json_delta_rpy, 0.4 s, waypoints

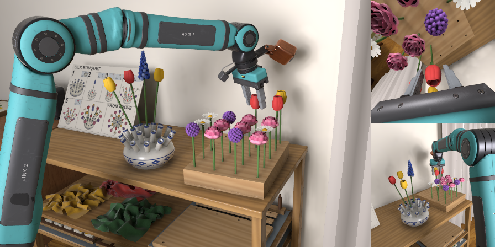R 615 570 211, 19 22 -96, -76 65 0, 50. Base. Camera 740 -611 570, -28 90 -34, 96 28 -6

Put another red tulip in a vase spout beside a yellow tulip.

{"arm": {"position": {"x": -0.1, "y": -0.1, "z": -2.1}, "grip": 0.09}, "base": {"forward": 0.2, "left": -0.1, "turn_left": 0.0}}
